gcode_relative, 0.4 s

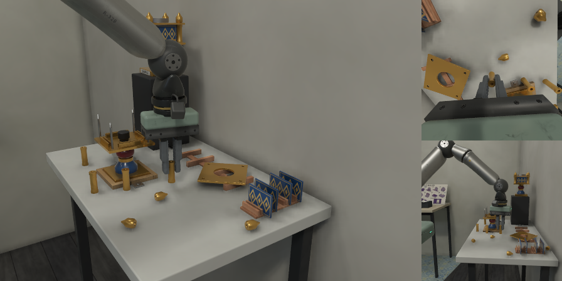R 575 50 53, 0 0 -100, -97 23 0, 14. Base. Camera 230 -583 357, 55 77 -32, 82 -57 1

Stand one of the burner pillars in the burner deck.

G91 G1 X-1.9 Y16.0 Z78.5 A0.0 B-0.3 C12.6 S0.3
